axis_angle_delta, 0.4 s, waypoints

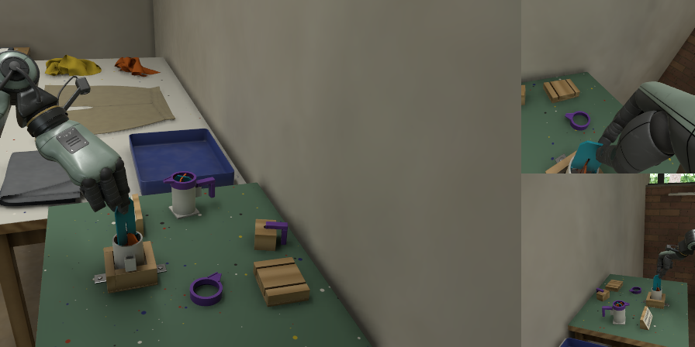R 505 21 163, 27 -1 -96, 18 -98 6, 0, tips 20 47 148, 23 63 150, 8 54 76, -13 51 68. Base. Camera 251 -673 597, 57 69 -45, 79 -61 5

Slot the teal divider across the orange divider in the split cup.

position: 0.0 0.0 -1.2; thumb: 0.6 2.4 -1.0; index: 0.3 -2.3 -1.0; middle: 0.0 0.0 0.0; ring: 0.0 -0.1 0.0
base: 0.0 0.0 0.0
